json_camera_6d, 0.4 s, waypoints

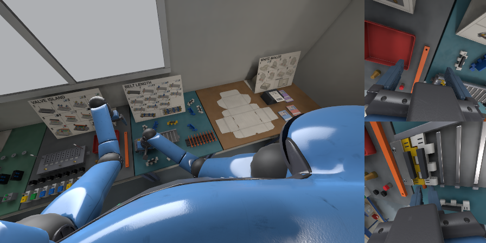R -266 205 816, -40 58 70, 87 1 49, 16. L -432 27 815, 0 53 85, 93 -32 20, 94. Base. Camera 849, 0 -53 -85
{"right": {"position": [-0.266, 0.205, 0.816], "rotation": [-0.279, -0.811, 0.514, 0.872, 0.010, 0.489], "gripper": 0.016}, "left": {"position": [-0.432, 0.027, 0.815], "rotation": [-0.377, -0.785, 0.491, 0.926, -0.319, 0.200], "gripper": 0.094}, "base": [0.000, 0.000, 0.000]}

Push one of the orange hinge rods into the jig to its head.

{"right": {"position": [-0.266, 0.205, 0.816], "rotation": [-0.277, -0.813, 0.513, 0.873, 0.011, 0.488], "gripper": 0.014}, "left": {"position": [-0.432, 0.027, 0.816], "rotation": [-0.377, -0.785, 0.492, 0.926, -0.319, 0.200], "gripper": 0.094}, "base": [0.000, 0.000, -0.001]}
